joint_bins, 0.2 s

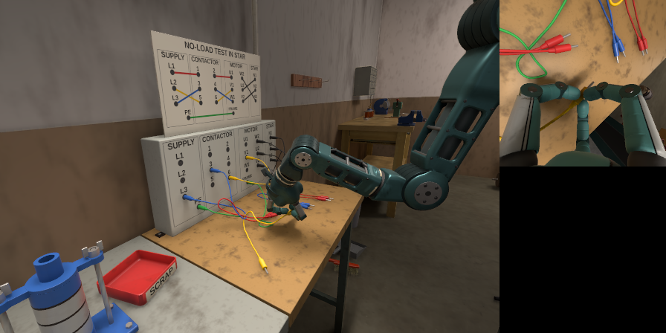R joints -26 11 104 -20 -84 159, 470 64 48, 6 -53 -85, -85 -47 24, 9, tips 0 -14 136, 9 5 135, -13 8 136. Torso joints 634. Base. Camera 194 667 381, 56 -79 -27, -82 -57 -4

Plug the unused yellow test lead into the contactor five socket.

131 120 149 147 149 90 0 128 128 128 128 128 128 128 128 127 128 128 128 128
